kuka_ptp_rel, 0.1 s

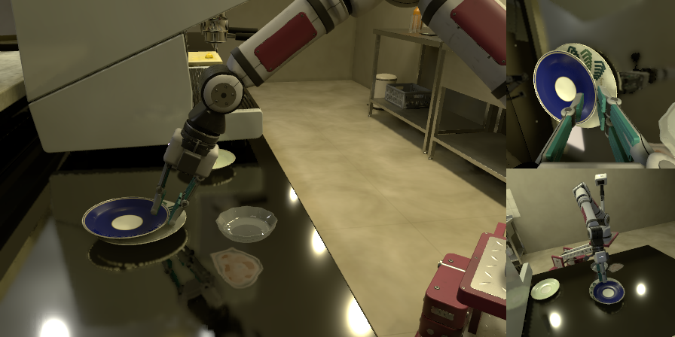R joints 97 45 38 95 -38 27 -81, 563 -611 47, 27 -34 -90, -57 70 -44, 23. Torso joints 319. Camera 1027 -73 416, -74 -55 -38, -59 81 0

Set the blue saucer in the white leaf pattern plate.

PTP_REL {A1 2.12, A2 -2.49, A3 1.04, A4 2.33, A5 0.48, A6 -1.40, A7 -0.61}
GRIP(26.3)
